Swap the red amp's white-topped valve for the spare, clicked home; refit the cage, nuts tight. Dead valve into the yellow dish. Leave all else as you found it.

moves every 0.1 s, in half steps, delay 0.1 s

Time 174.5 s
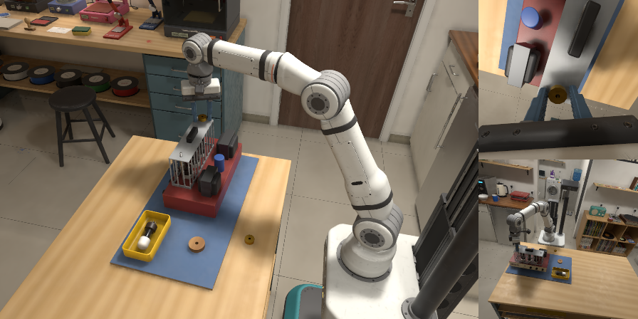C540 R474663489500600500403500474034e553611441

R501498498500426500500
R500498500500468500500
hold
R500500500500500500480
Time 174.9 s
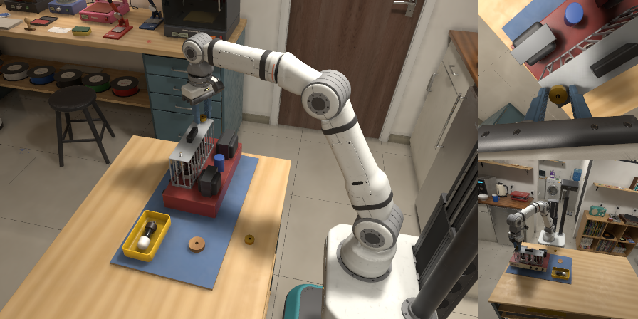C540 R474663489500600500430500428034e553611441

hold
hold
R500500500
hold
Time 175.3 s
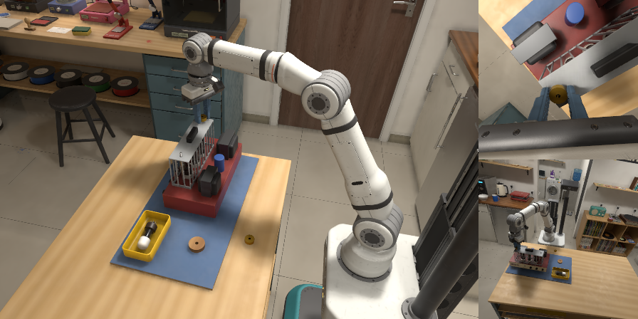C540 R474663489500600500430500428026e553611441

hold
R500500500500546500500
R500500500500592500500
R500500500500620500500
R500500500500620500500
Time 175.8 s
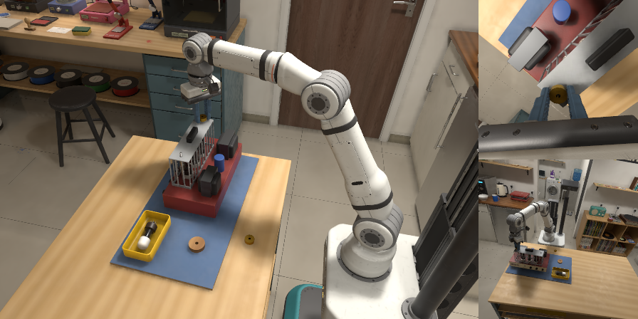C540 R474663489500600500413500451026e553611441

R500500500500620500500
R500500500500620500500
R500500500500622500500
R500500500502622501500
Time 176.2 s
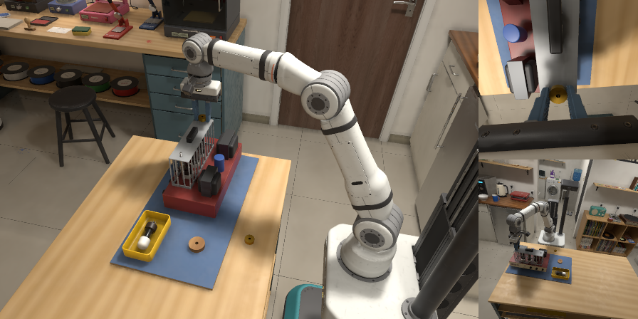C540 R474663489500600500405500531026e553611441

R500500500502622501500
R500500500500620500500
R500500500500620500500
R500500500500622500500
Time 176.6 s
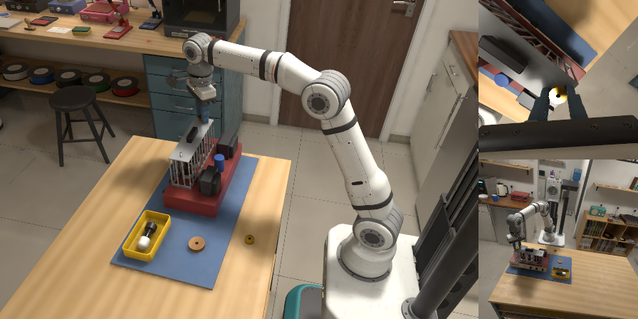C540 R474663489500600500469500595026e553611441

R500500500500622500500
R500500500502620501500
R500500500502620501500
R499500502500622500500
